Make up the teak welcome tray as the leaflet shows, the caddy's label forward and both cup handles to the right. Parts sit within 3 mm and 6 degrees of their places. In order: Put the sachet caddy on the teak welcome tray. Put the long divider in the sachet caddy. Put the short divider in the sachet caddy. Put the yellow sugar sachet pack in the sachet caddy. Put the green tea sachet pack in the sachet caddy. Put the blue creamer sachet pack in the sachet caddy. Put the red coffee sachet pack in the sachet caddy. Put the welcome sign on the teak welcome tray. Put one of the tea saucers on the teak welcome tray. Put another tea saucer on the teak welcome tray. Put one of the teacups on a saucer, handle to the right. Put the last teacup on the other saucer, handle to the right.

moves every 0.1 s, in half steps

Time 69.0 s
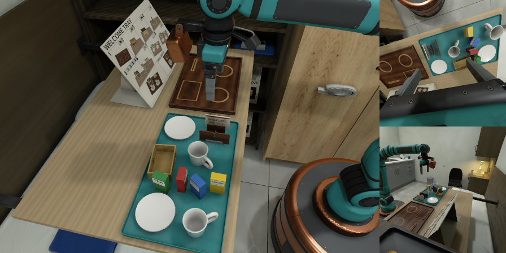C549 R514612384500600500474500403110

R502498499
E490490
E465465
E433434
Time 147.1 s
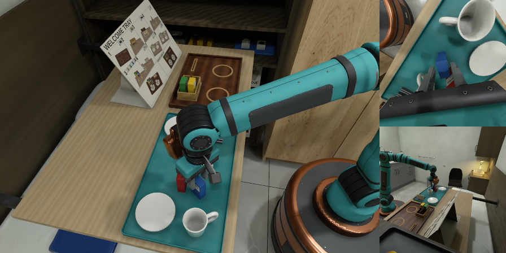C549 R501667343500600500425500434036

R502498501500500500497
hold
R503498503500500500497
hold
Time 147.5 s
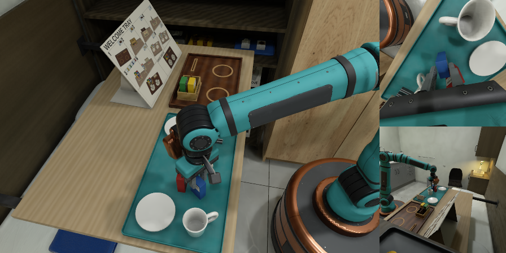C549 R501667343500600500425500434030

R504496501500500500497
hold
R503496500500500500497
R502498501
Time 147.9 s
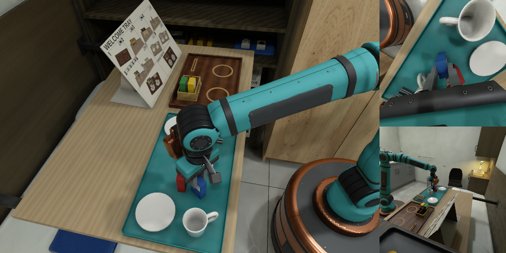C549 R501667343500600500425500434024

R502498501500500500497
hold
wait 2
R502488501
R502472501
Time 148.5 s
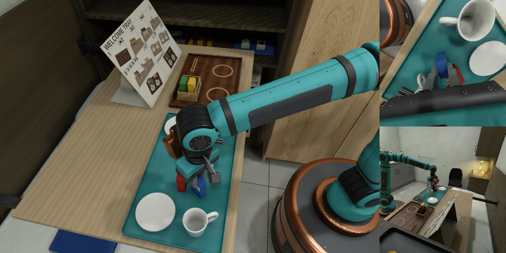C549 R501666343500600500425500434023

R502442507
R507410517500502500500
R511388539500508500500
R519380567500514500500
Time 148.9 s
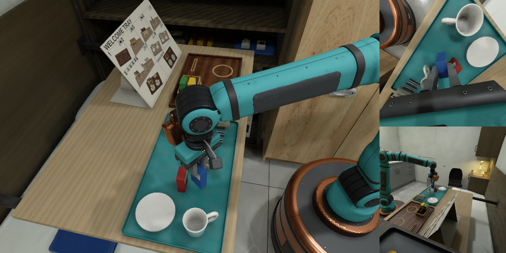C549 R502653346500600500423500436023

R525390597500522500500
R528410624500526500500
R533434641500530500500
R538454651502532501500
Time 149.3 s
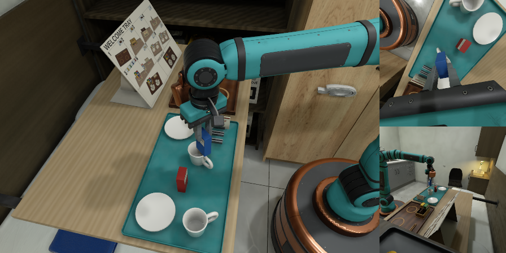C549 R506639366500600499415500448023

R537474657502534501500
R536486662502534501500
R528494663500534500500
R519498665501534498500
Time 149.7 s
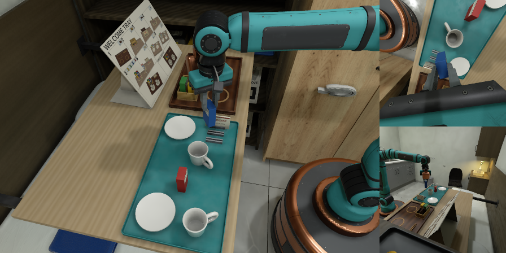C549 R511636391499600499406499465023

R507498665503536499500
R498500664503536499500
R488500665502536501500
R480500664502534500500
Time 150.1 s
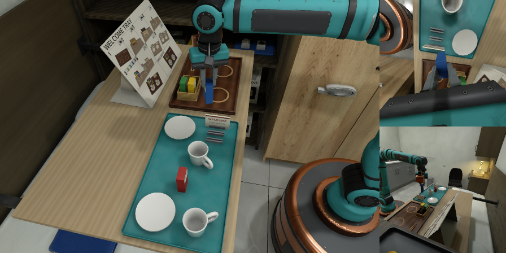C549 R511636415500600499402500482023

R472500664502534500500
R467502661502534500500
R464506662502534500500
R462514659502534500500
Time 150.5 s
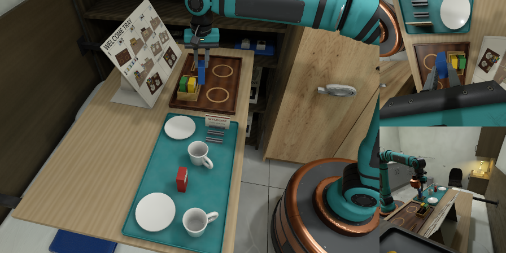C549 R505637444500600500400500504023

R464530648502532500500
R468550630502528500500
R474562599502522500500
R484564559
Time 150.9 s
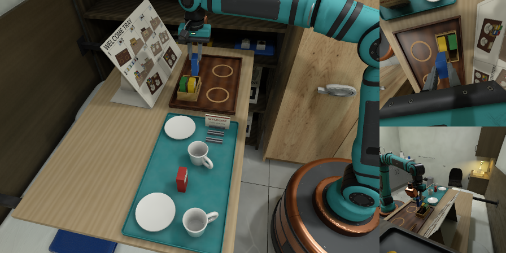C549 R500643463500600500402500518023

R495548527
R499528506
hold
hold
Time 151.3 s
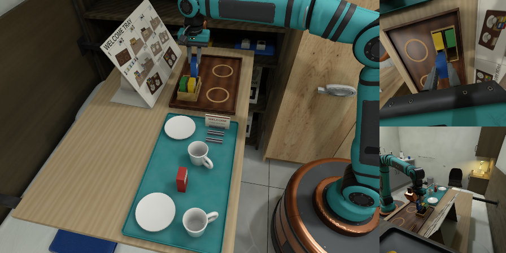C549 R499650467500600500402500520023

hold
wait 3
R501498496
R501498494
hold
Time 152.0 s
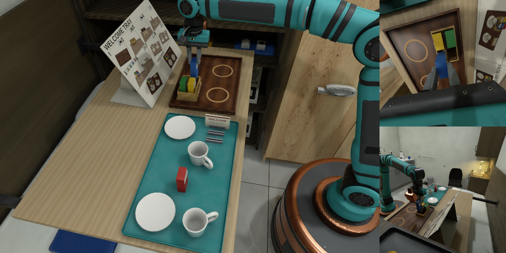C549 R499650466500600500402500520023

hold
hold
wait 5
R500508500498502500500
R500520500
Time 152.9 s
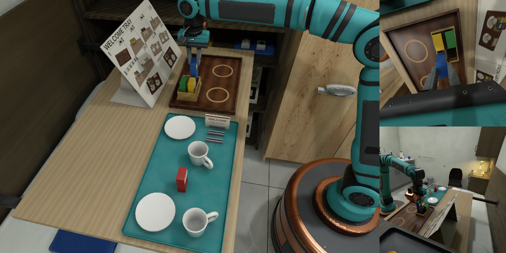C549 R499651466500600500402500521023

R500540500
R500554500
R502560500
R502556500
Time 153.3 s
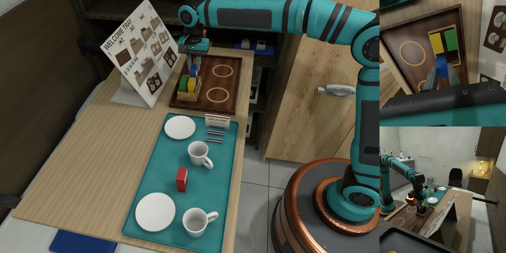C549 R499659466500600499402500521023

R502544498
R502530498500500500500
R502516498
hold
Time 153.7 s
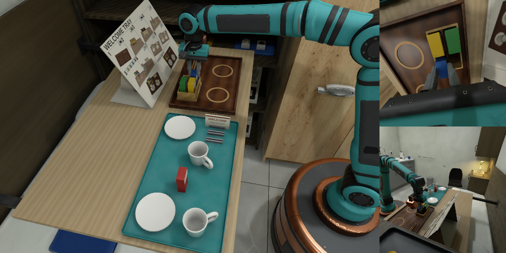C549 R499665466500600499402500521023

hold
hold
R502498498500500500510
hold
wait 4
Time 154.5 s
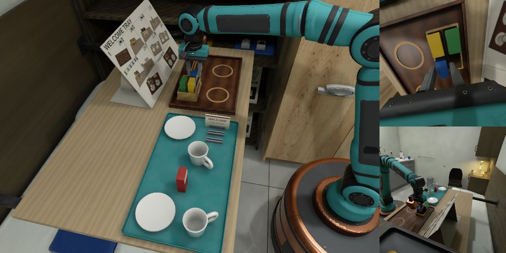C549 R499665466500600499402500521033

hold
hold
R500480498
R501462496
R501442484
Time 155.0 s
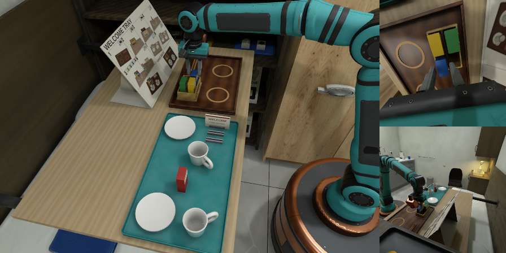C549 R499662466500600499402500521033

R498432464
R494438424
R492454385500498500506
R490470357
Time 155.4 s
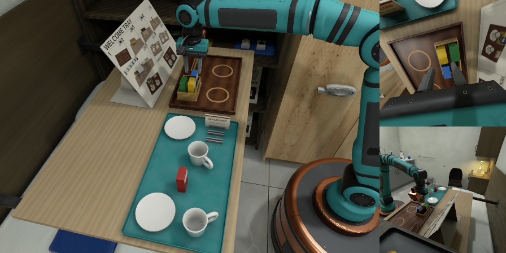C549 R498653454500600499402500520039

R489484343
R489490339
R489494339500500500500
R489494339
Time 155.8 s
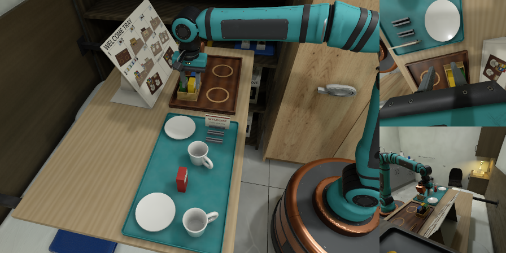C549 R496652428500600500402500520039

R489494339
R489494339
R489494339
R489496339498498500500
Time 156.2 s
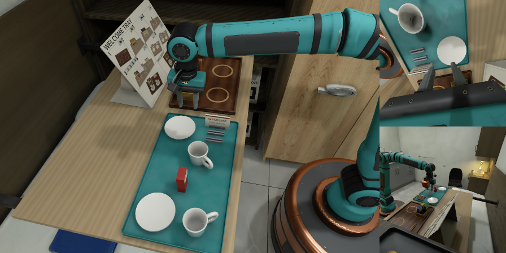C549 R494651405500600500402500520039

R489496337
R489494337
R490494339
R488496339500500500500
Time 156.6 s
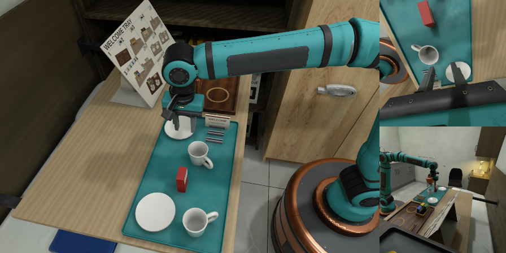C549 R492651379500600500402500520039

R489500341
R489512351
R492524369
R494536409498498500500
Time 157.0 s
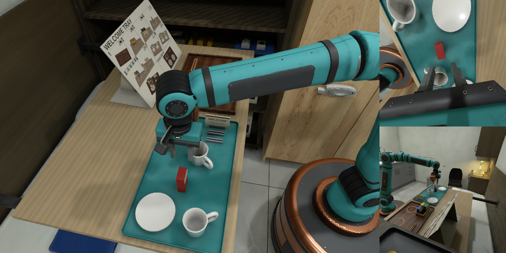C549 R490653352500600501402500520039

R498540449
R500532482
R501520494
hold
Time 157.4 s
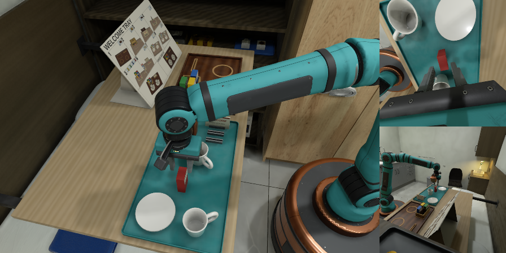C549 R489658348500600500402500519039

hold
hold
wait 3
R503498506
hold
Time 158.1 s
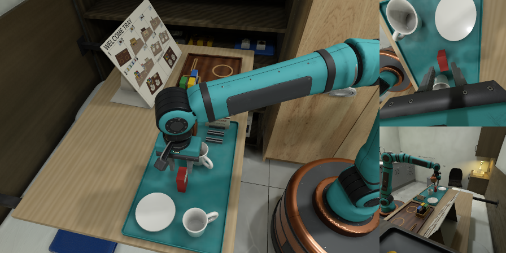C549 R489659348500600500402500519039

hold
hold
hold
R502508502
R502520502
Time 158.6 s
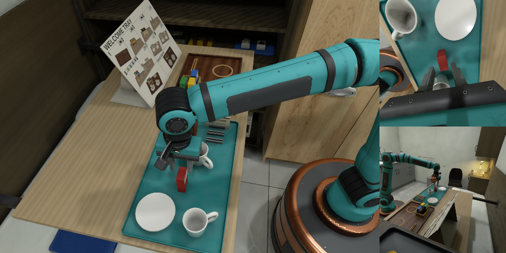C549 R489659349500600500402500519039

R500532502
R500538502
R500534502
R502526502
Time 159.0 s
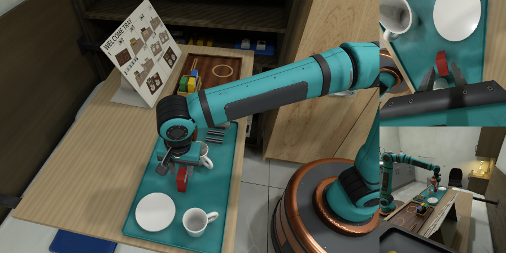C549 R489665349500600500402500519039

hold
hold
hold
hold
R502498502500500500497
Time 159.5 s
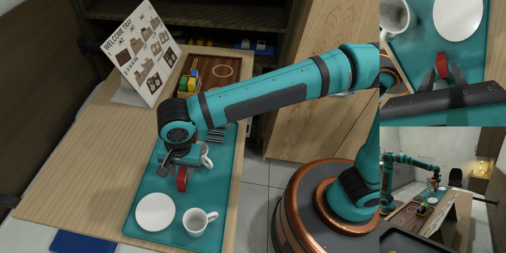C549 R489667349500600500402500519039

hold
R502498502500500500497
hold
R502496502500500500497
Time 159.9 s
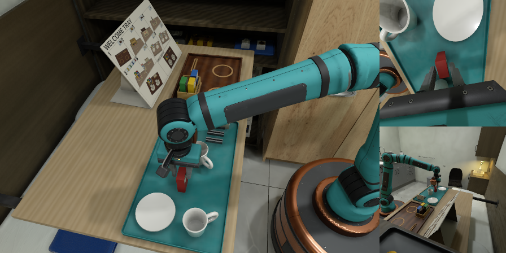C549 R489667349500600500402500519033

hold
R502496502500500500497
hold
R502498500500500502497
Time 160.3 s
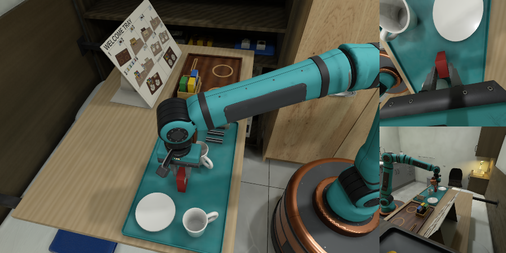C549 R489667349500600500402500519027

hold
R502498502500500500497
R502496502
R502494502
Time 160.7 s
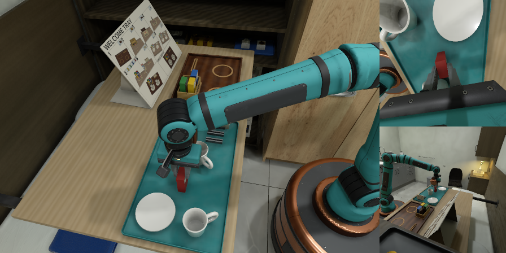C549 R489667349500600500402500519023

R502480502
R501460506
R495436529
R487420559
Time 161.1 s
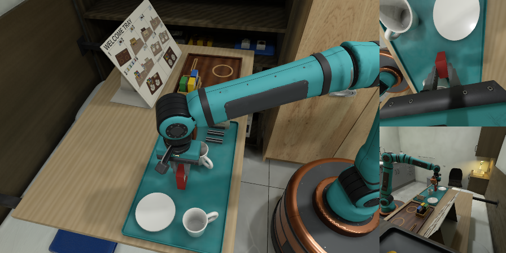C549 R489662350500600500402500519023

R478422600
R472434630500502498500
R467452647
R467466655499500496500
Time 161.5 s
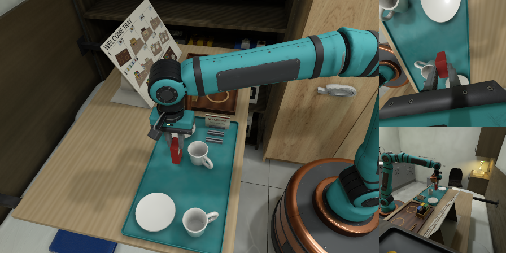C549 R485652365501600500402501519023

R470472661
R475476664500500498500
R483478666500502498500
R491480665
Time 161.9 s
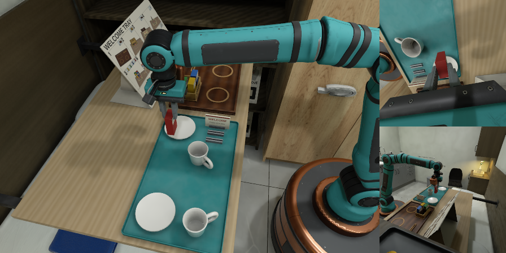C549 R479647394503600499402503519023

R500480665502502498500
R506480666502500498500
R515478664502500498500
R523478663502500498500
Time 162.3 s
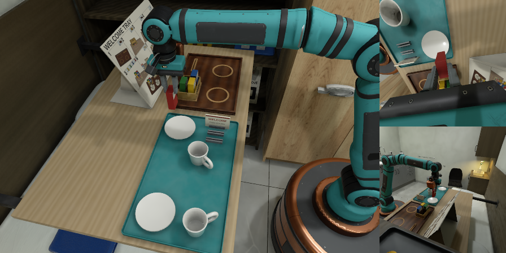C549 R480644421504600499402504520023

R530480661501500496500
R537480662
R541484661
R542490657500502498500
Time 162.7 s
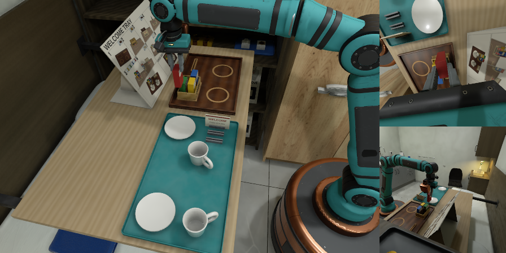C549 R484642444506600499402506520023

R538508637
R530526610
R520544569502500498500
R511546534
